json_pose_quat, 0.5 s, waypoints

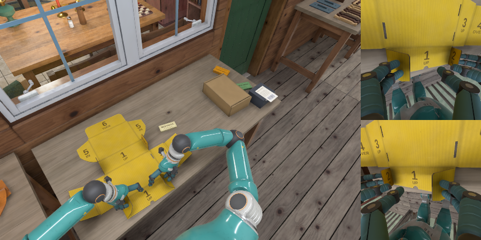R 416 -85 80, 3 45 -89, -6 -89 -45, 75, tips 0 -44 146, 12 46 147, -12 51 145. L 424 41 80, -3 -45 -89, -5 -89 45, 73, tips 0 43 146, 12 -50 146, -12 -44 147. Base. Camera 75 113 1006, 47 -40 -79, -61 -79 4
{"right": {"position": [0.416, -0.085, 0.080], "rotation": [0.232, -0.972, 0.032, -0.008], "gripper": 0.075, "thumb": [0.000, -0.044, 0.146], "index": [0.012, 0.046, 0.147], "middle": [-0.012, 0.051, 0.145]}, "left": {"position": [0.424, 0.041, 0.080], "rotation": [0.232, 0.972, -0.029, -0.009], "gripper": 0.073, "thumb": [0.000, 0.043, 0.146], "index": [0.012, -0.050, 0.146], "middle": [-0.012, -0.044, 0.147]}, "base": [0.000, 0.000, 0.000]}

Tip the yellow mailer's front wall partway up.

{"right": {"position": [0.417, -0.103, 0.117], "rotation": [0.227, -0.968, -0.059, -0.083], "gripper": 0.093, "thumb": [0.000, -0.055, 0.146], "index": [0.012, 0.055, 0.146], "middle": [-0.012, 0.055, 0.147]}, "left": {"position": [0.454, 0.025, 0.110], "rotation": [0.123, 0.992, -0.029, -0.007], "gripper": 0.100, "thumb": [0.000, 0.058, 0.146], "index": [0.012, -0.058, 0.146], "middle": [-0.012, -0.058, 0.147]}}
